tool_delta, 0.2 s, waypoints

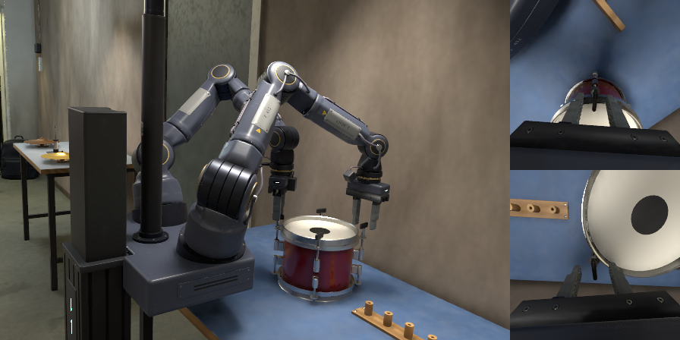R 332 372 1205, 0 100 0, -69 0 72, 46. L 89 372 1244, 0 100 0, 27 0 96, 37. Base. Camera 575, 1 19 98, 100 -6 0

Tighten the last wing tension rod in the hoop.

R500499500500500500500 L501500500500500499509 B501500500
